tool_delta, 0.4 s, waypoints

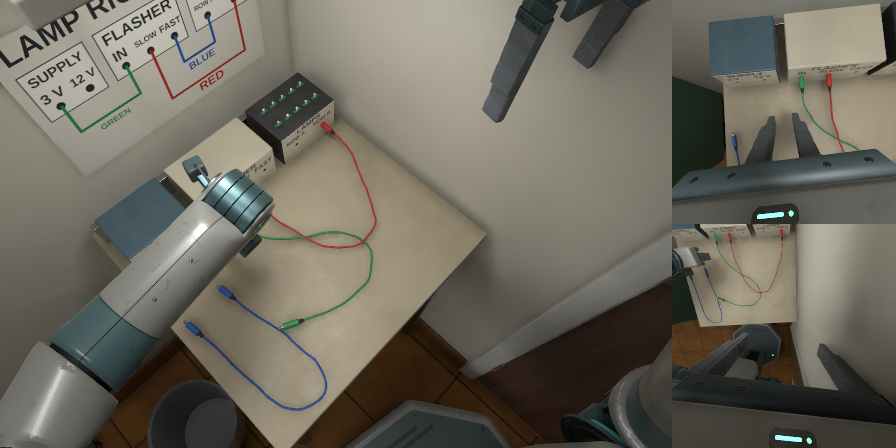R 227 373 361, 0 100 0, 83 0 56, 128. L -181 721 319, -26 94 23, 65 0 76, 30. Base. Camera 813, 1 90 44, 100 -1 0

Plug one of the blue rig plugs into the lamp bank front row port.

R500500500500500500501 L445450506504500492500 B500500500
